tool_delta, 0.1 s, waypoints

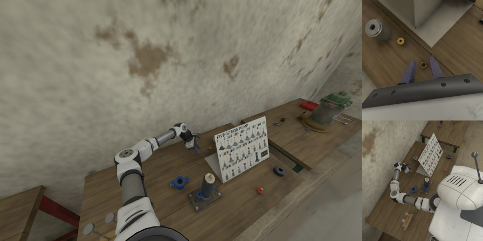R 120 684 546, 56 82 -9, -16 0 -99, 35. Base. Camera 733, 0 61 79, 100 0 0

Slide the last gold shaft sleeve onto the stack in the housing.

R489498519501500500500 B500501500
